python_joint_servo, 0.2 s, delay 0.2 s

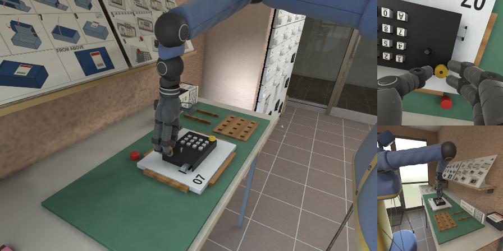R joints 100 30 -111 114 -72 1 76, 663 -89 82, 0 0 -100, -13 99 0, 24, tips 0 -24 177, 15 22 178, -15 22 178. Torso joints 714. Base. Camera 289 493 522, 41 -79 -46, -87 -49 6
arm.servo_j([1.747, 0.517, -1.938, 1.998, -1.257, 0.026, 1.326])
arm.gripper.move(0.024)
arm.move_thumb(0.000, -0.024, 0.177)
arm.move_index(0.015, 0.022, 0.178)
arm.move_middle(-0.015, 0.022, 0.178)
torso.move(0.714)
base.move(0.000, 0.000, 0.000)

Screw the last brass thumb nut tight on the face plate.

arm.servo_j([1.792, 0.501, -2.002, 2.002, -1.196, 0.041, 0.576])
arm.move_index(0.015, 0.023, 0.178)
